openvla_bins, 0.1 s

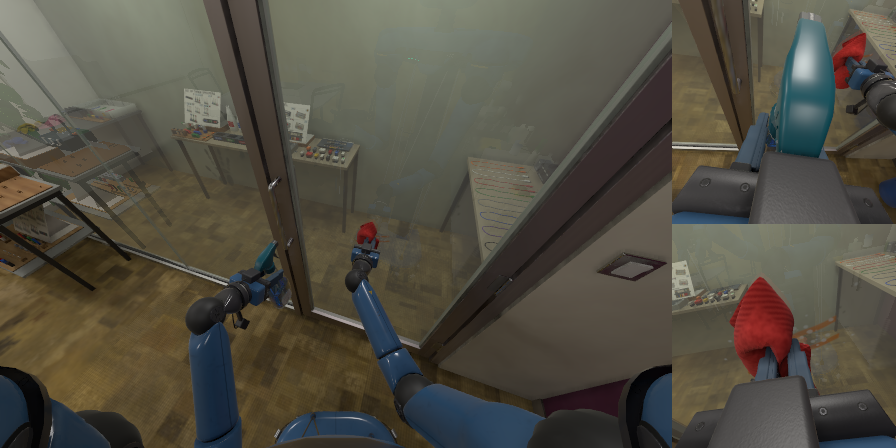R 137 66 883, 32 -51 80, 95 23 -24, 14. L -190 145 675, 38 -22 90, 90 30 -30, 38. Base. Camera 936, 0 -71 -71

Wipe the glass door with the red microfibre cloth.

113 131 138 128 128 128 24 128 128 128 128 128 128 76 128 128 128
